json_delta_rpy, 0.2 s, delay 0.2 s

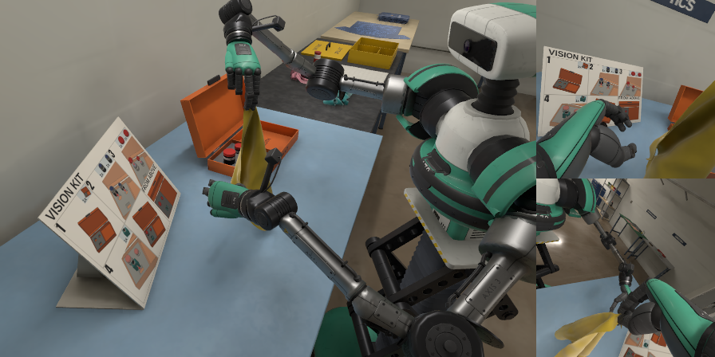R 516 -127 1225, -3 16 -99, -18 97 16, 0, tips 14 39 125, 21 51 125, 7 49 126, -10 43 56, -22 42 51. L 562 -27 1046, -3 -82 -58, -99 10 -9, 28, tips 15 -25 124, 24 -68 125, 6 -68 125, -10 -40 66, -21 -39 60. Base. Camera 530 645 1555, -7 -82 -57, -100 5 6

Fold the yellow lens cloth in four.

{}
